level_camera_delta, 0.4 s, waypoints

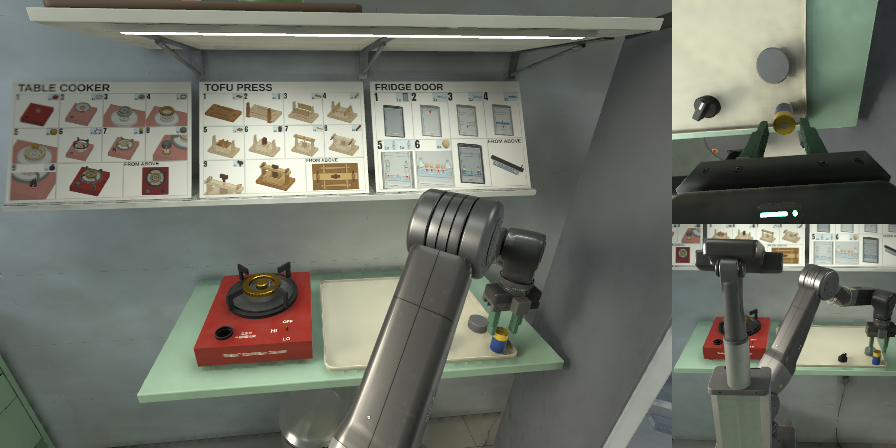R 407 546 596, 0 100 0, 100 0 10, 45. Base. Head -5 24. Camera 618, 0 41 91, 100 0 0

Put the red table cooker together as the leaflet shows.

R500505501500500500500 B500500500
